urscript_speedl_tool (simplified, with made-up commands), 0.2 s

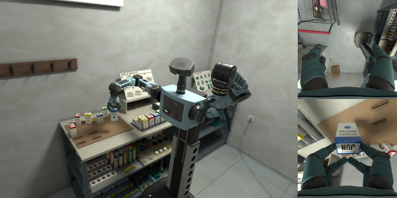R -256 722 1395, -9 95 30, -96 0 -29, 49, tips 18 -31 131, 19 34 131, -19 8 125, -19 -7 126. L 294 388 668, 0 100 0, -62 0 79, 112, tips 19 66 131, 19 -66 131, -19 -66 131, -19 66 131. Base. Camera 969, 3 40 91, 100 -6 0

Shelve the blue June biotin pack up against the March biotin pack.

right: speedl(in_tool([0.068, 0.000, -0.022, -0.30, -0.01, -0.99]), a=5)
right: rq_move(176)
right: set_thumb([0.000, 0.000, 0.000])
right: set_index([0.000, 0.000, 0.000])
right: set_middle([0.000, 0.000, 0.000])
right: set_ring([0.000, 0.000, 0.000])
left: speedl(in_tool([0.000, 0.000, 0.000, 0.00, 0.00, 0.00]), a=5)
left: rq_move(0)
left: set_thumb([0.000, 0.000, 0.000])
left: set_index([0.000, 0.000, 0.000])
left: set_middle([0.000, 0.000, 0.000])
left: set_ring([0.000, 0.000, 0.000])
set_base([0.000, 0.000, 0.00])
